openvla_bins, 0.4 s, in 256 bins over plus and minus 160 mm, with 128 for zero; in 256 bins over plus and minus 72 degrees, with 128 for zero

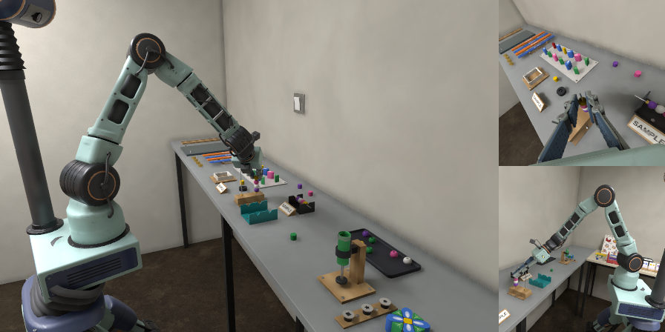R 25 32 1264, 20 40 89, 97 4 -24, 19. Base. Camera 516, -3 -96 -30

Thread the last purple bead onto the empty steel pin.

128 128 127 128 128 128 62 128 128 128
